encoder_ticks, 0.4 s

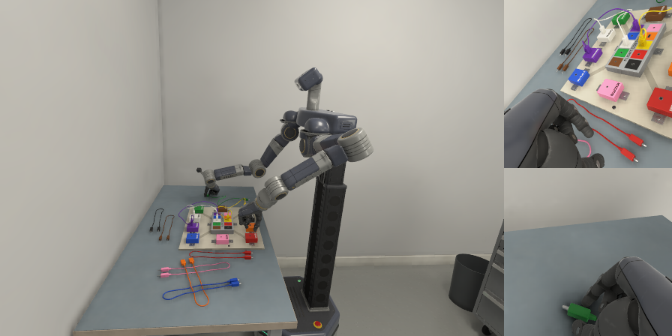R joints 11 39 -31 44 -23 -94 152, 559 -350 815, 37 -30 -88, -63 -77 0, 8, tips 15 30 124, 16 64 126, 6 43 74, -10 41 66, -21 39 59. L joints 94 100 -123 101 141 -36 -63, 361 371 964, -8 -12 -99, -82 58 0, 11, tips 15 -28 125, 15 -65 125, 6 -44 74, -10 -40 66, -21 -39 59. Torso joints 651. Base. Camera 499 1340 1485, -13 -95 -27, -99 12 5
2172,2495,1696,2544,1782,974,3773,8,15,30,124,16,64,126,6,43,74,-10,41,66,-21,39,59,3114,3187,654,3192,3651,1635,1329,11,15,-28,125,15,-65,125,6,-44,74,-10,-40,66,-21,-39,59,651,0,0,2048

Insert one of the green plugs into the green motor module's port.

2171,2496,1696,2539,1783,977,3774,0,14,35,124,17,54,125,6,43,74,-10,41,66,-21,39,59,3114,3187,654,3192,3651,1635,1329,11,15,-29,125,16,-65,125,6,-44,75,-10,-40,65,-22,-39,59,651,0,0,2048
